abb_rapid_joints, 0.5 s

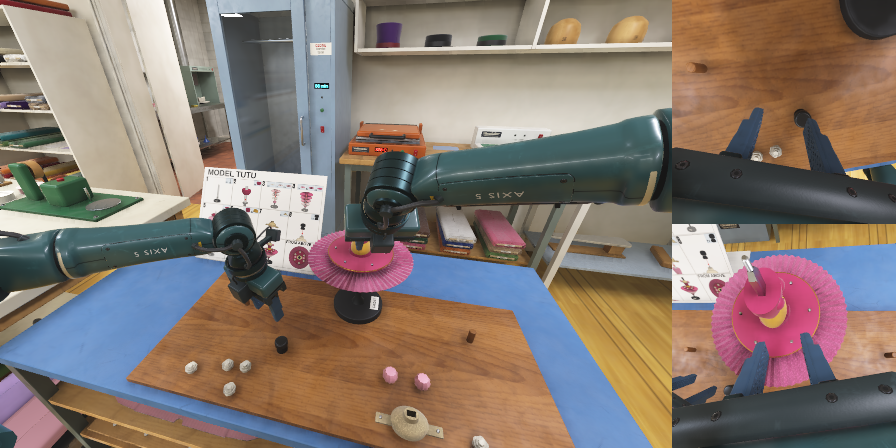R joints 119 2 -113 86 -95 56 71, 544 91 249, 57 19 -80, 32 -95 1, 38. L joints 86 65 -92 112 -99 76 30, 454 284 106, 18 -6 -98, -30 -95 1, 48. Torso joints 394. Base. Camera 116 28 529, 83 26 -48, 30 -95 0
T_ROB_R: MoveAbsJ [118.9,1.8,-113.0,85.8,-94.6,55.8,70.9], vmax, fine, tool0;
T_ROB_R: g_MoveTo 38.0;
T_ROB_L: MoveAbsJ [85.7,64.9,-92.1,111.6,-99.0,75.6,30.4], vmax, fine, tool0;
T_ROB_L: g_MoveTo 47.6;
Set_torso [394.3];
Set_base [0.0,0.0,0.0];

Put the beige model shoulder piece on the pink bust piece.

T_ROB_R: MoveAbsJ [114.7,14.2,-112.1,98.7,-91.1,49.8,49.0], vmax, fine, tool0;
T_ROB_L: MoveAbsJ [85.8,57.4,-97.1,108.2,-95.4,80.4,42.4], vmax, fine, tool0;
Set_torso [392.7];
Set_base [-0.1,0.0,0.0];
